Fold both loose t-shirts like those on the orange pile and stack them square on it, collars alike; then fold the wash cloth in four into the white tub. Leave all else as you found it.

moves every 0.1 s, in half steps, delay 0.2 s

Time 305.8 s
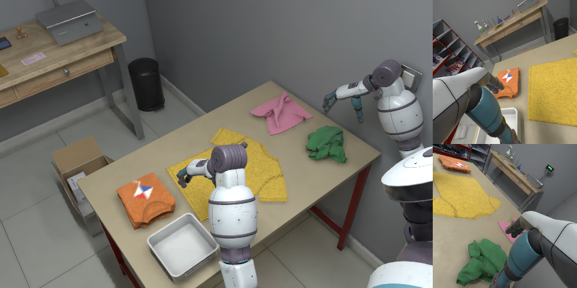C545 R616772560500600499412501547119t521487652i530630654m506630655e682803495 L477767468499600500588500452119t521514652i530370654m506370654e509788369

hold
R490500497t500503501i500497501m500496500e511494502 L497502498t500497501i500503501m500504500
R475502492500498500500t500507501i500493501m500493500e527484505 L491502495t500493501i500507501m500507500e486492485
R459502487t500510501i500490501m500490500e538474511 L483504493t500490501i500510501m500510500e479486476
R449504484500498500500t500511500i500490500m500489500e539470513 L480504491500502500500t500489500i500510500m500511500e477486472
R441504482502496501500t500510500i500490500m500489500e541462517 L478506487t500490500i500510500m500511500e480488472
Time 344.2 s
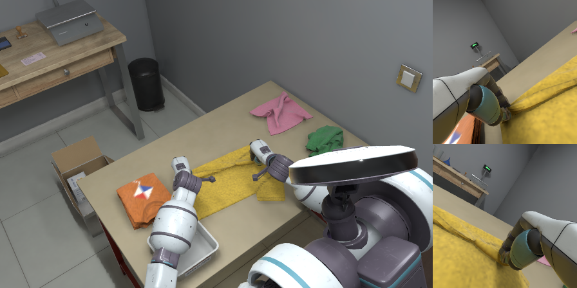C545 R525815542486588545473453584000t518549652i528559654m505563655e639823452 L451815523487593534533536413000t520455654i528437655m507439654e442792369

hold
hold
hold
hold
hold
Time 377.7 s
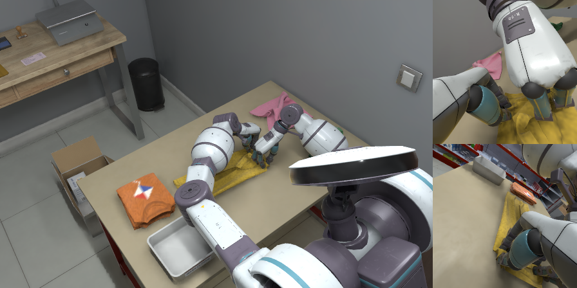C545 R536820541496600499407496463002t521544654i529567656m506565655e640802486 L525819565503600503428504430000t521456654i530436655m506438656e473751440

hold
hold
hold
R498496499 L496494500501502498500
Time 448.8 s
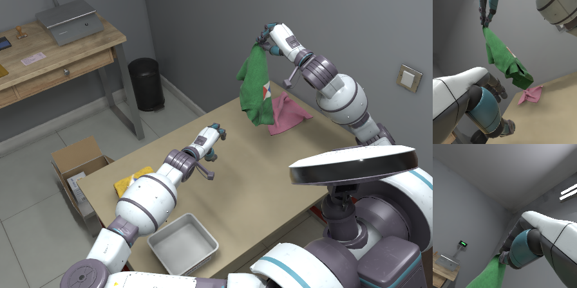C545 R530677551450545574474411537000t520546654i527563655m506559653e635766514 L490759508525582552465557426055t521480653i530404655m506404655e413729360

hold
hold
hold
hold
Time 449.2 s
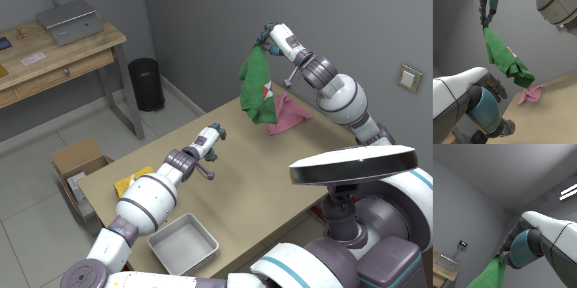C545 R530677551450545574474411537000t520546654i527563655m506559653e635766514 L490759508525582552465557426055t521480653i530404655m506404655e413729360

hold
hold
hold
hold
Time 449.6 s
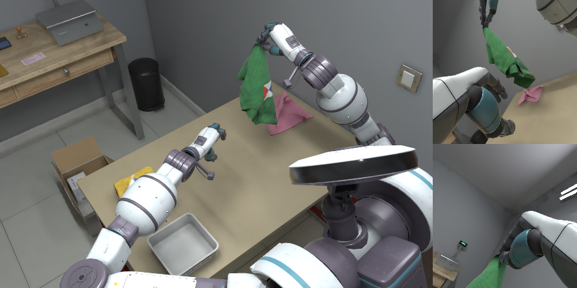C545 R530677551450545574474411537000t520546654i527563655m506559653e635766514 L490759508525582552465557426055t521480653i530404655m506404655e413729360

hold
hold
hold
hold
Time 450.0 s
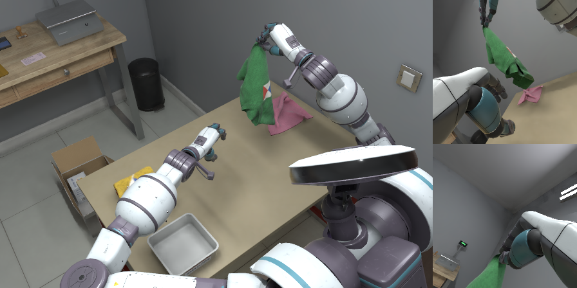C545 R530677551450545574474411537000t520546654i527563655m506559653e635766514 L490759508525582552465557426055t521480653i530404655m506404655e413729360

hold
hold
hold
hold
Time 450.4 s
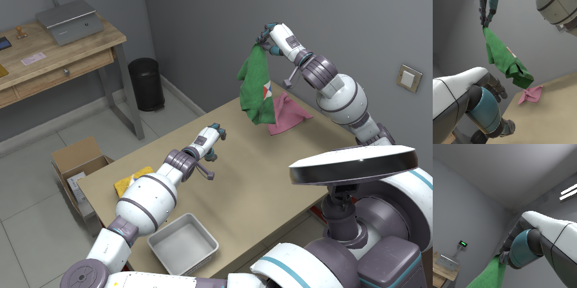C545 R530677551450545574474411537000t520546654i527563655m506559653e635766514 L490759508525582552465557426055t521480653i530404655m506404655e413729360

hold
hold
hold
hold
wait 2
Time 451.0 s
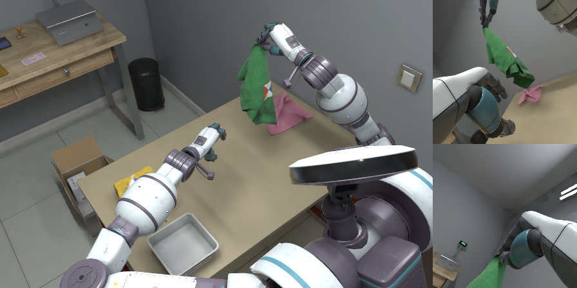C545 R530677551450545574474411537000t520546654i527563655m506559653e635766514 L490759508525582552465557426055t521480653i530404655m506404655e413729360

hold
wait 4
R498488499 L503496499502502504500t500502500i500498500m500498500
R498476499 L505494499508502510500
R498468496 L507490500511500513500
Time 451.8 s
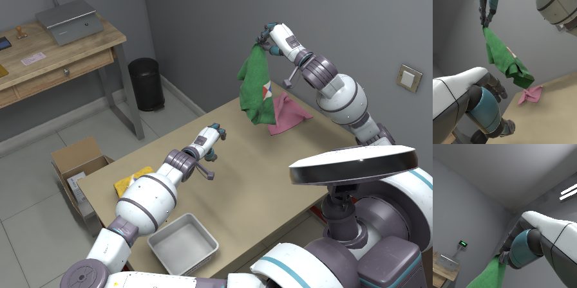C545 R530677551450545574474411537000t520546654i527563655m506559653e634766514 L490759508525582552464557426055t521480653i530404655m506404655e413729360

R496466495 L508490498512500514500
R496462495 L510488499516502516500
R495458497 L512488500518502517500
R495452497 L514488499518502520500
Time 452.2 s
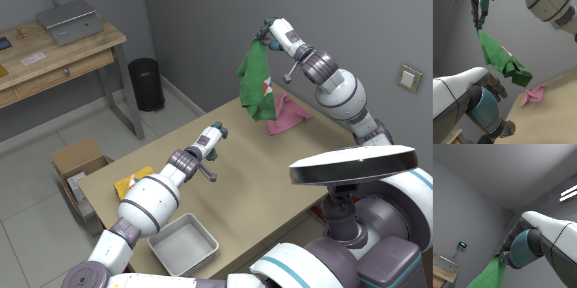C545 R529670550450545574474411537000t520546654i527563655m506559653e630760518 L491756508517579558458559431059t521482653i530402655m506402655e413733359

R496450495499500502500 L514484499520502521500
R496450495 L514484499522502522500
R496450495 L514484499524500523500
R496450495 L513486501524500523500
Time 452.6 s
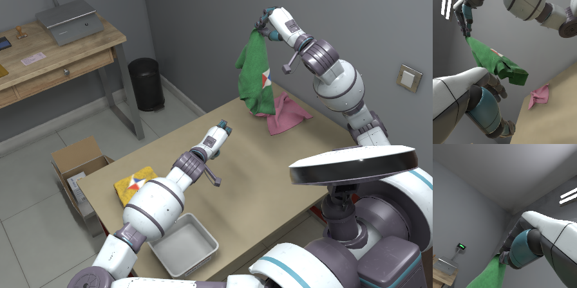C545 R528660550450545574475411537000t520546654i527563655m506559653e624753521 L493753508508572569449562441059t521482653i530402655m506402655e414740359

R496452495 L515486502524502523500
R495454497 L515486502523502525500
R495456497 L517486503521502524500
R498458496 L517484503522502522500
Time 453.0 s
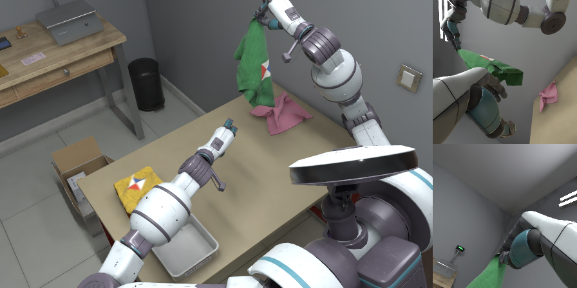C545 R527649549450545574474411537000t520546654i527563655m506559653e618745524 L496749509496558581436561453059t521482653i530402655m506402655e416748360

R498458496 L514486504522502522500
R496462495 L514486504524502523500
R495464497 L516486505524502523500
R495466497 L516488505524502523500
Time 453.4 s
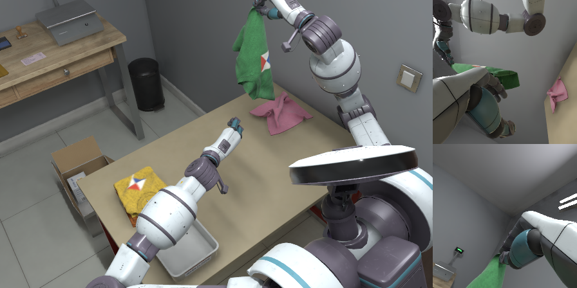C545 R526641548450545574474411537000t520546654i527563655m506559653e613738526 L499745510490546588427557462059t521482653i530402655m506402655e419754361

R498466496 L515486506523500525500
R498470496 L515486506521500524500
R498472496e489472503 L515486506522502522500
R495474497e492472502 L515486506522502522500
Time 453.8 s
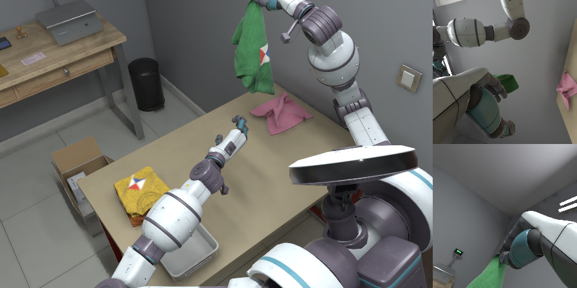C545 R525634547450545574474411537000t520546654i527563655m506559653e610732527 L502742511484528595418549471059t521482653i530402655m506402655e421760363

R495472497 L514488508524502523500
R498474496 L516486509524502523500
R498474496 L516488509521502524500
R497476498 L516486509521502524500
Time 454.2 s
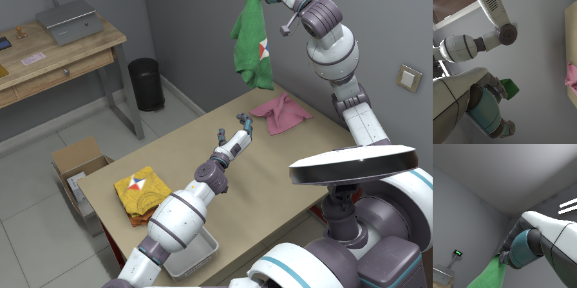C545 R524628547450545574474411537000t520546654i527563655m506559653e607726527 L505737513483507598409538481059t521482653i530402655m506402655e424766365

R497476498 L515486511524502523500
R497478498 L515488511524502523500
R498478496 L516486512522502522500
R498478496 L515484511522502522500
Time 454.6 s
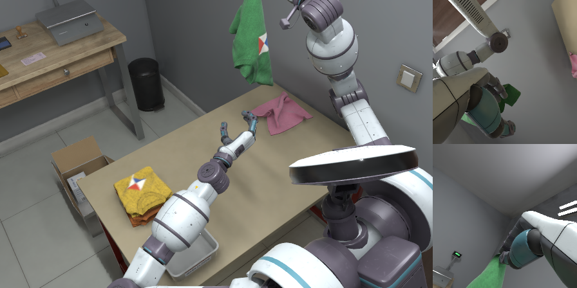C545 R523624546450545574474411537000t520546654i527563655m506559653e605722528 L508734515484491598404526487059t521482653i530402655m506402655e427770368

R497480498 L516486512522502522500
R497480498 L516488512524502523500
R498482496 L515486514524500523500
R498484496 L515486514522500522500
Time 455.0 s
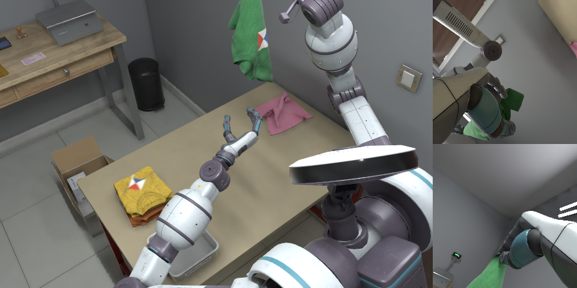C545 R523619546450545574474411537000t520546654i527563655m506559653e603718528 L512730518489471595401510492059t521482653i530402655m506402655e431774371

R497486498 L516486512519502523500
R498488499 L515488514518502520500
R497490498 L513486513519502518500
R498492499 L512490512516502516500
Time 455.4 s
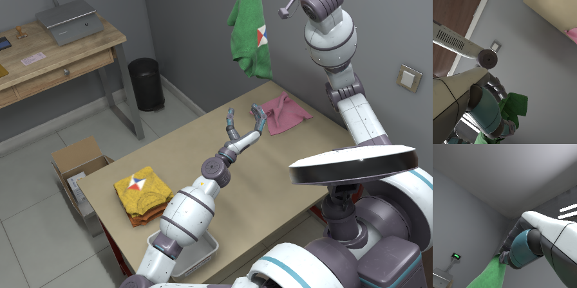C545 R522616545450545574474411537000t520546654i527563655m506559653e601716528 L515726520496455589400496493059t521482653i530402655m506402655e434777376

R499492497 L510490511514500515500
R499494497 L508490510512500514500
L508494507510502511500
R500498500 L504494505506500506500
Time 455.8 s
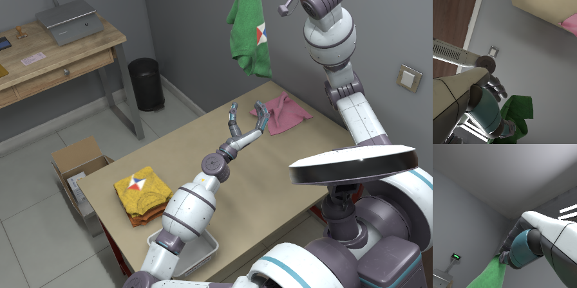C545 R522615545450545574474411537000t520546654i527563655m506559653e600714528 L518724522501446584401486493059t521482653i530402655m506402655e436779379

hold
hold
hold
hold
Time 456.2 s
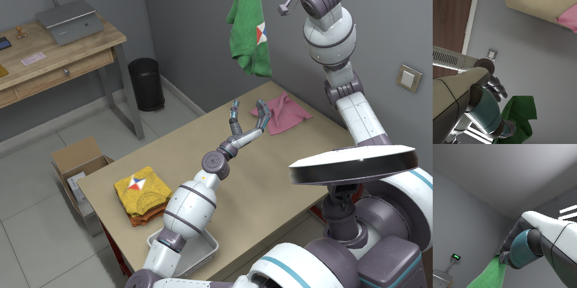C545 R522614545450545574474411537000t520546654i527563655m506559653e600714527 L519723523503443582402483492059t521482653i530402655m506402655e437780380

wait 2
L497500505504500505500t500496500i500503500m500504500
L492500509508500510500t500494500i500505500m500506500
L489502515511498513500i500505500
L489500519511496516500i500502500m500501500
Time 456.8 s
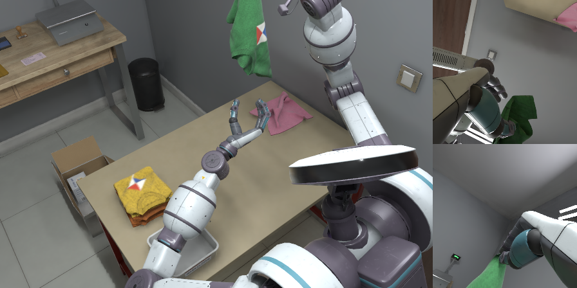C545 R522614545450545574474411537000t520546654i527563655m506559653e600714527 L518722524506441580403479492051t521478654i530406655m506406655e438780381

L490500522513496517500t501490498i500506499m500503499
L491498523515496518500t500499500i500501500m500501500
L493498524515496518500t500501500
L495494525514494520500
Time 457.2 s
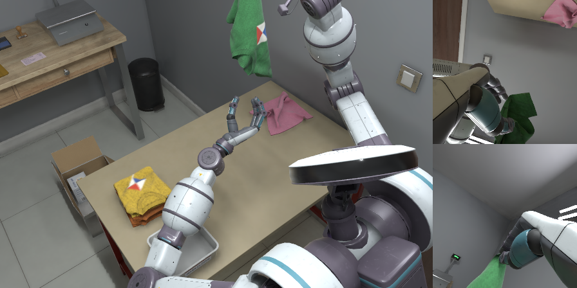C545 R522614545450545574474411537000t520546654i527563655m506559653e600714527 L516722527511435575406470487041t522471653i530410654m506409654e440781383

L496494526514494520500
L500492523514496520500t500501500
L499492525515496518500
L500488523515494518500
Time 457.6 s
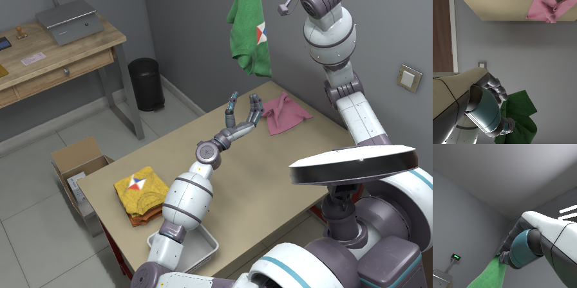C545 R522614545450545574474411537000t520546654i527563655m506559653e600714527 L516721532518429568411458480046t521475653i530408655m506408655e442781388

L503488523514494520500
L503486523516496521500
L505486524517496519500
L506484522515496518500
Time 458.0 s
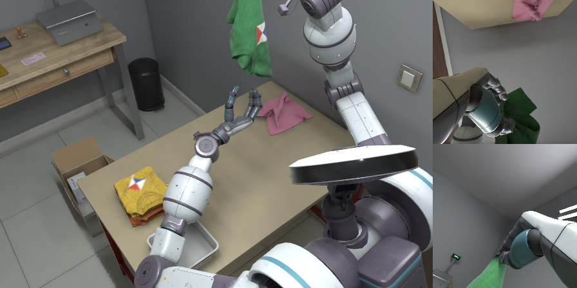C545 R522614545450545574474411537000t520546654i527563655m506559653e600714527 L517718537526425560419449472046t521475653i530408655m506408655e444780393

L510478522510496515500
L515472523506496510500
L517462522502498504500
L515452518
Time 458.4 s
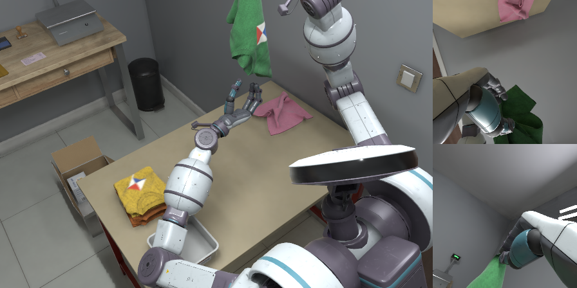C545 R522614545450545574474411537000t520546654i527563655m506559653e600714527 L519713541533423554425443465046t521475653i530408655m506408655e446777399

L509450512500500500500
L504454505
L502462501
L500468500
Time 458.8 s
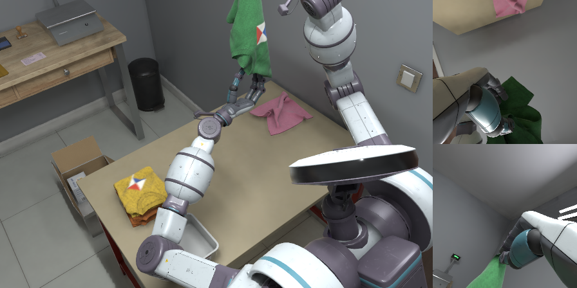C545 R522614545450545574474411537000t520546654i527563655m506559653e600714527 L521704544533423554426443465046t521475653i530408655m506408655e444769404

L500482500
L500494500
hold
hold
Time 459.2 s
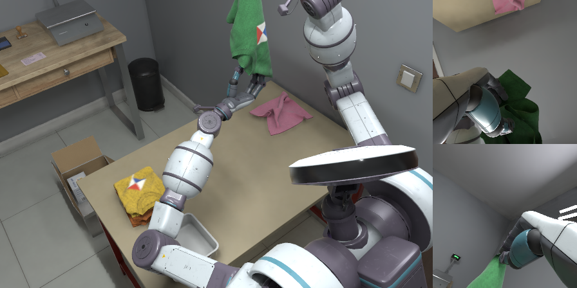C545 R522614545450545574474411537000t520546654i527563655m506559653e600714527 L522700544533423554426443465046t521475653i530408655m506408655e443766405

hold
hold
hold
L501500498
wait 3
